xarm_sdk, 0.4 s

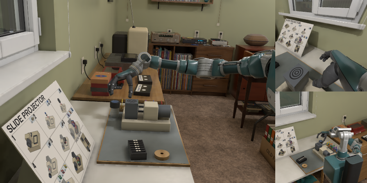R 715 -190 147, -3 54 -84, 90 37 20, 75, tips 15 1 125, 24 91 126, 6 91 126, -10 40 66, -22 39 60. Camera 460 1011 555, 14 -94 -31, -99 -16 4
arm.set_servo_cartesian([714.8, -190.2, 147.3, 166.4, -29.8, 119.3])
arm.set_gripper_position(663)
arm.move_thumb(14.7, 1.5, 124.8)
arm.move_index(23.8, 91.3, 125.8)
arm.move_middle(6.4, 91.3, 125.6)
arm.move_ring(-10.0, 40.1, 66.0)
arm.move_little(-21.6, 38.7, 60.0)

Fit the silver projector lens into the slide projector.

arm.set_servo_cartesian([730.1, -202.6, 145.4, 169.7, -37.3, 100.9])
arm.move_thumb(14.8, 1.6, 124.9)
arm.move_index(23.7, 90.7, 125.8)
arm.move_middle(6.3, 90.7, 125.6)
arm.move_ring(-10.0, 40.1, 66.4)
arm.move_little(-21.4, 38.6, 60.0)
